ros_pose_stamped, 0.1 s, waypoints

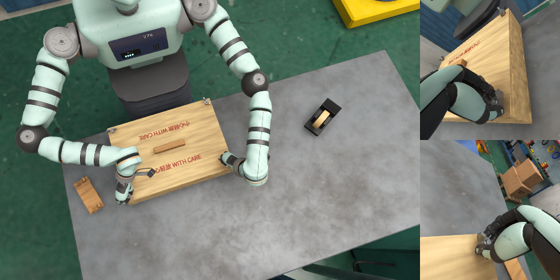R 525 -200 943, 0 1 -100, 70 -71 0, 10, tips 14 28 104, 17 51 104, 3 49 105. L 523 182 944, -1 0 -100, 82 57 -1, 10, tips 13 -27 104, 17 -51 105, 3 -47 105. Base. Camera 766 16 2091, -29 11 -95, 31 95 1
right_pose: {position: {x: 0.5252, y: -0.2000, z: 0.9430}, orientation: {x: -0.925, y: -0.381, z: -0.002, w: 0.003}}
right_gripper: {position: 0.0096}
right_thumb: {thumb_x: 0.0142, thumb_y: 0.0277, thumb_z: 0.1045}
right_index: {index_x: 0.0173, index_y: 0.0506, index_z: 0.1044}
right_middle: {middle_x: 0.0029, middle_y: 0.0493, middle_z: 0.1047}
left_pose: {position: {x: 0.5229, y: 0.1821, z: 0.9441}, orientation: {x: -0.464, y: -0.886, z: 0.002, w: 0.003}}
left_gripper: {position: 0.0097}
left_thumb: {thumb_x: 0.0127, thumb_y: -0.0271, thumb_z: 0.1043}
left_index: {index_x: 0.0171, index_y: -0.0513, index_z: 0.1049}
left_middle: {middle_x: 0.0032, middle_y: -0.0474, middle_z: 0.1053}
base: {forward: 0.0000, left: 0.0000, turn_left: 0.000}

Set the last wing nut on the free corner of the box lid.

right_pose: {position: {x: 0.5252, y: -0.1987, z: 0.9462}, orientation: {x: -0.922, y: -0.388, z: -0.001, w: 0.003}}
right_gripper: {position: 0.0000}
right_thumb: {thumb_x: 0.0142, thumb_y: 0.0417, thumb_z: 0.0995}
right_index: {index_x: 0.0168, index_y: 0.0410, index_z: 0.1008}
right_middle: {middle_x: 0.0034, middle_y: 0.0422, middle_z: 0.1021}
left_pose: {position: {x: 0.5232, y: 0.1823, z: 0.9484}, orientation: {x: -0.457, y: -0.889, z: 0.002, w: 0.003}}
left_gripper: {position: 0.0000}
left_thumb: {thumb_x: 0.0140, thumb_y: -0.0419, thumb_z: 0.0993}
left_index: {index_x: 0.0168, index_y: -0.0387, index_z: 0.1002}
left_middle: {middle_x: 0.0037, middle_y: -0.0454, middle_z: 0.1041}
base: {forward: -0.0001, left: -0.0002, turn_left: -0.001}
